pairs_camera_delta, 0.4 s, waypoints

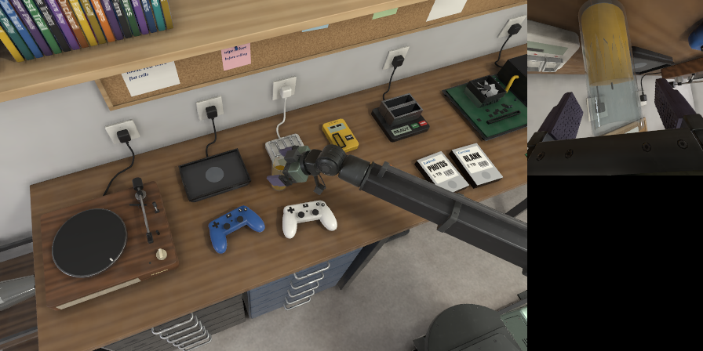R 49 -26 1091, -72 8 69, -37 79 -49, 94. Base. Camera 1018, 2 -52 -85

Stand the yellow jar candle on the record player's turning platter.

position x=-1 y=+0 z=+0 grip=-40
